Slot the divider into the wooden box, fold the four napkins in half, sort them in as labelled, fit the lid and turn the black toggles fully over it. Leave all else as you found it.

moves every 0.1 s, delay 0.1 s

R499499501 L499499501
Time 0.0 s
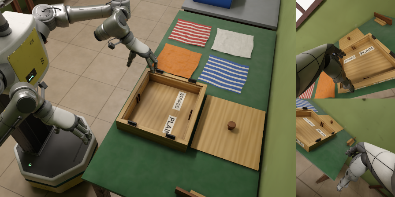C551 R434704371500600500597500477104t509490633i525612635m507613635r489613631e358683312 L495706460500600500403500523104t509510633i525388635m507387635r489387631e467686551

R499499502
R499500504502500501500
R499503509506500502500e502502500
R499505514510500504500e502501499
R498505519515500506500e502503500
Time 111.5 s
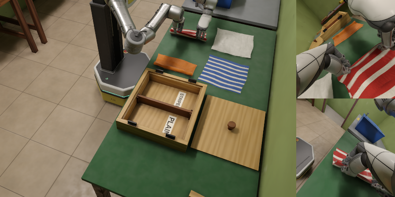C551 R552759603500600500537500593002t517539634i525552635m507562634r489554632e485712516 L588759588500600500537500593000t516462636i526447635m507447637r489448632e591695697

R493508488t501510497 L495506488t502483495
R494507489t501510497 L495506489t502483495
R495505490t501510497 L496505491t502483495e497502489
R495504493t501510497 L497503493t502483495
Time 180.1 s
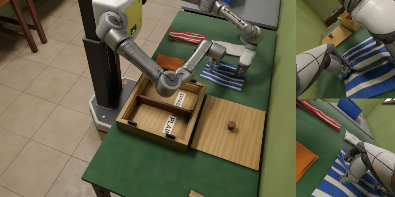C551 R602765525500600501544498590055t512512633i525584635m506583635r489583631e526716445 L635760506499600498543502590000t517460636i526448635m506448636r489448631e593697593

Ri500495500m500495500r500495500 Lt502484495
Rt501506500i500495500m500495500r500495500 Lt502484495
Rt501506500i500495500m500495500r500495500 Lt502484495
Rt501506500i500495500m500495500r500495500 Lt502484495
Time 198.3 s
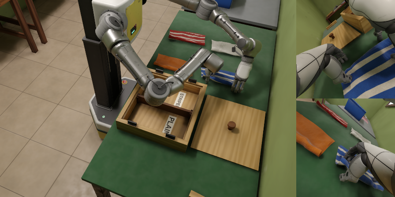C551 R592764502500600500537500593055t513515634i525587635m507587635r489587631e512714430 L627764486500600500537500593052t513483634i525415635m506415635r489415631e587699576

R500494502 L500494505
R500495503 L500494504
R500496502 L500495503
R500497502
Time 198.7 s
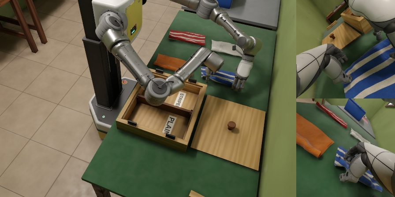C551 R592763503500600500537500593055t513515634i525587635m507587635r489587631e513713430 L628762487500600500537500593052t513483634i525415635m506415635r489415631e588698578

L499498502
R499499501
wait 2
R500500501 L498500502
R500501502 L498501503
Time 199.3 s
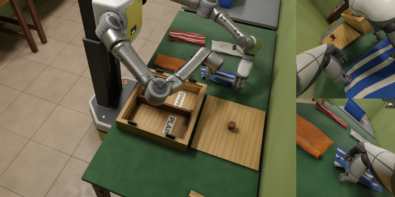C551 R592762503500600500537500593055t513515634i525587635m507587635r489587631e513713430 L628762487500600500537500593052t513483634i525415635m506415635r489415631e588698578

R500502503500501500500 L498502504
R500503504 L498503505
L498503504
R499501502500500499500 L499501503
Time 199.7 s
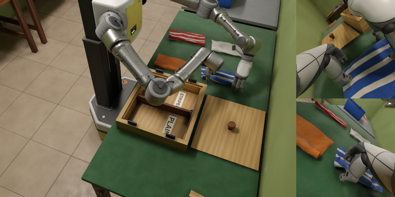C551 R592764504500600500537500593055t513515634i525587635m507587635r489587631e513714430 L628764488500600500537500593052t513483634i525415635m506415635r489415631e589699580

hold
R499500501
hold
hold
hold
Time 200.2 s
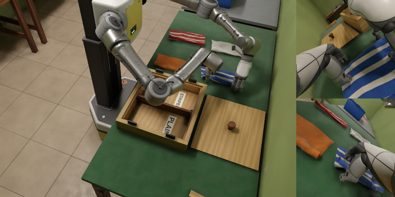C551 R592764504500600500538500593055t513515634i525587635m507587635r489587631e513714430 L628764488500600500537500593052t513483634i525415635m506415635r489415631e589699580

Rt501505500i500497500m500497500r500497500 Lt501496500i500503500m500503500r500503500
Rt501507500i500495500m500495500r500495500 Lt501495500i500505500m500504500r500505500
Ri500495500r500495500 Lm500504500r500505500
Rt501504500i500495500m500496500r500495500 Lt501496500i500504500m500504500r500505500
Rt501504500i500495500m500496500r500495500 Li500504500m500504500r500505500
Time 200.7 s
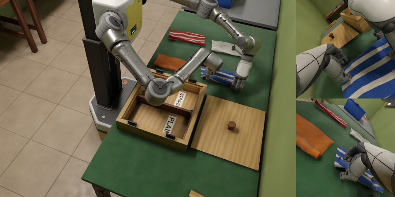C551 R592764504500600500537500593044t514521634i525582635m507582635r489582631e513714430 L628764488500600500537500593043t514479634i525420635m506420635r489420631e589699580

Rt501504500i500495500m500496500r500495500 Lt500497500i500504500m500504500r500505500
Rt501504500i500495500m500496500r500495500 Lt500497500i500504500m500504500r500505500
Rt501504500i500495500m500496500r500495500 Lt500497500i500504500m500504500r500505500
Rt501504500i500495500m500496500r500495500 Lt500497500i500504500m500504500r500505500
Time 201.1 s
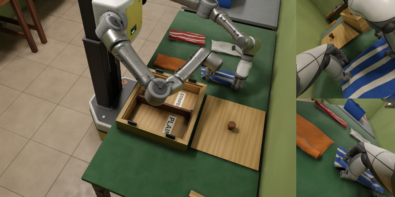C551 R592764504500600500537500593034t515526634i525575635m507577635r489576631e513714430 L628764488500600500537500593034t514475634i525425635m506425635r489427631e589699580

Rt501504500i500495500m500496500r500495500 Lt501497500i500504500m500504500r500505500
Rt501504500i500495500m500496500r500495500 Lt501497500i500504500m500504500r500505500
Rt501504500i500495500m500496500r500495500 Lt501497500i500504500m500504500r500505500
Rt501504500i500495500m500496500r500495500 Lt501496500i500504500m500504500r500505500
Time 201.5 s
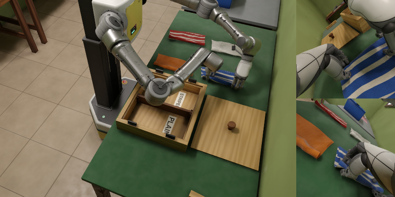C551 R592764504500600500537500593023t515531634i525569635m507572635r489569631e513714430 L628764488500600500537500593025t515472634i525430635m506430635r489433631e589699580

Rt501504500i500495500m500496500r500495500 Li500504500m500504500r500505500
Rt501504500i500495500m500496500r500495500 Lt501496500i500504500m500504500r500505500
Rt501504500i500495500m500496500r500495500 Lt501496500i500504500m500504500r500505500
Rt501504500i500495500m500496500r500495500 Li500504500m500504500r500505500
